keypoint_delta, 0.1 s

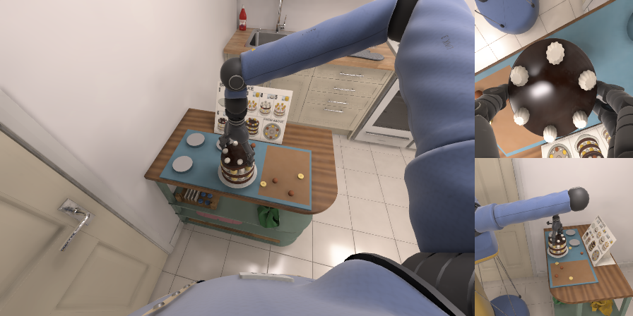R -2 627 526, 1 100 0, -73 1 69, 125, tips 0 -77 177, 15 70 179, -15 70 179. Base. Head -8 51. Camera 1635, 0 78 62, 100 0 0

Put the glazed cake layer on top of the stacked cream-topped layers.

R500500500489501510510500490t500503501i500496501m500497501 B500500500
